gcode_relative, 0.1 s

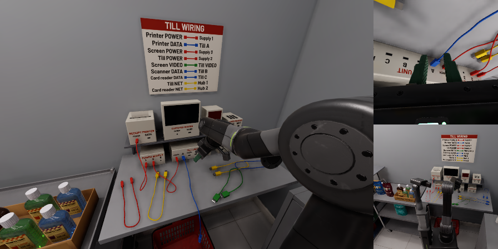R 187 497 1008, -18 47 -87, -93 -36 0, 27. Base. Head 60 24. Camera -124 81 1426, 46 79 -41, 86 -51 0

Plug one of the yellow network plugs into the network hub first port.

G91 G1 X10.8 Y-9.4 Z-1.3 A0.2 B0.0 C6.1 S26.7
